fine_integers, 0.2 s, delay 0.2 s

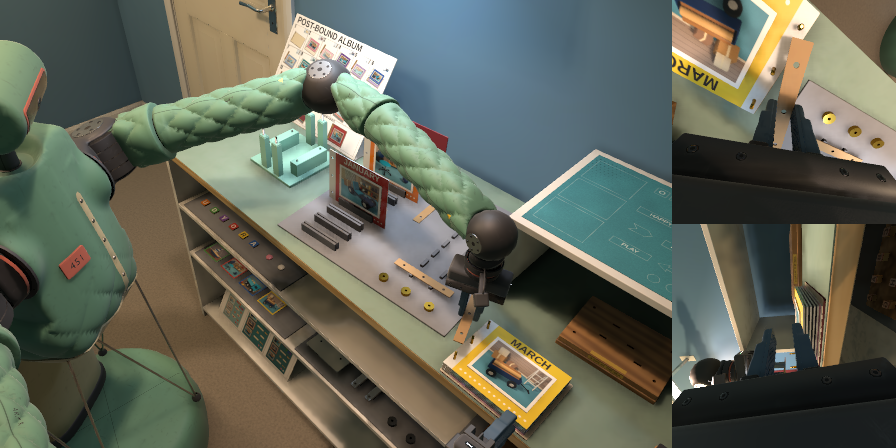R 1019 -178 873, 58 81 0, 12 -9 -99, 22. L 947 37 894, -1 1 -100, -97 25 1, 19. Base. Camera 822 -704 1758, -14 73 -67, 98 20 1
101925,-17840,87263,-15571,3741,-6063,2180,94719,3749,89375,19239,-24819,-122,1876,0,0,0

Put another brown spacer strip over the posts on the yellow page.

101950,-17817,87273,-15557,3736,-6081,2180,97162,-519,89375,15440,-27345,-33,5,1,5,0
